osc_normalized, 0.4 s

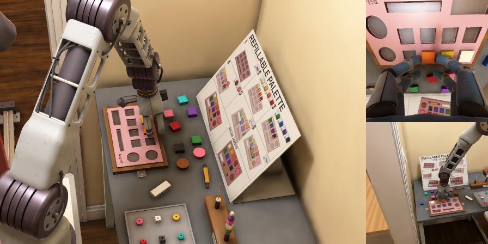R 628 411 44, 14 0 -99, 0 100 0, 34, tips 18 -23 147, 18 28 147, -18 21 146, -18 -21 146. Base. Camera 373 -773 1401, 19 65 -74, 98 -21 6

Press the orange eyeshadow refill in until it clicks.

[0.011, -0.114, 0.005, 0.000, 0.000, 0.000, 0.50, 0.000, 0.000, 0.000, 0.000, -0.030, -0.001, 0.000, 0.013, 0.007, 0.000, -0.006, 0.005, 0.000, 0.000, 0.000]
